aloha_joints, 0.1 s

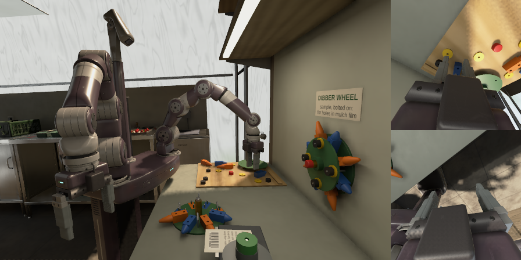R joints 52 -14 34 113 0 47 -52, 230 -401 147, 1 0 -100, 0 -100 0, 94. L joints 10 27 21 84 0 49 -137, 490 262 84, -1 -1 -100, -80 60 0, 35. Torso joints 615. Base. Camera 634 -662 403, -43 89 -15, 90 43 -4
[0.172, 0.470, 0.358, 1.464, 0.008, 0.861, -2.397, 0.37, 0.902, -0.245, 0.589, 1.975, 0.006, 0.814, -0.908, 1.00, 0.615, 0.000, 0.000, 0.000]

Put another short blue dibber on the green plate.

[0.270, 0.598, 0.322, 1.330, 0.004, 0.888, -2.482, 0.37, 0.901, -0.245, 0.589, 1.975, 0.004, 0.814, -0.905, 1.00, 0.615, 0.000, 0.000, 0.000]
